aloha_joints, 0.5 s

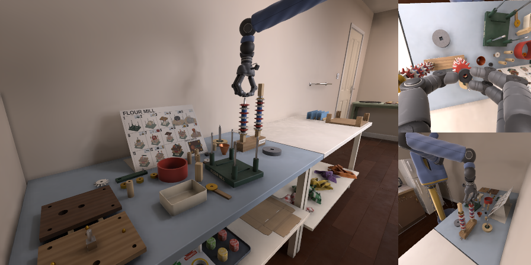R joints 59 125 -83 95 -69 27 46, 151 -942 316, 9 18 -98, 95 28 14, 20, tips 0 -23 159, 15 20 161, -15 19 160. Torso joints 797. Base. Camera 608 9 376, -19 -95 -25, -98 20 -1
[1.028, 2.187, -1.456, 1.656, -1.208, 0.471, 0.808, 0.13, 0.000, -0.023, 0.159, 0.015, 0.020, 0.161, -0.015, 0.019, 0.160, 0.797, 0.000, 0.000, 0.000]

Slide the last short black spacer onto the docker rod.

[1.049, 2.171, -1.510, 1.651, -1.168, 0.456, 0.814, 0.11, 0.000, -0.021, 0.158, 0.015, 0.016, 0.159, -0.015, 0.018, 0.159, 0.797, 0.000, 0.000, 0.001]
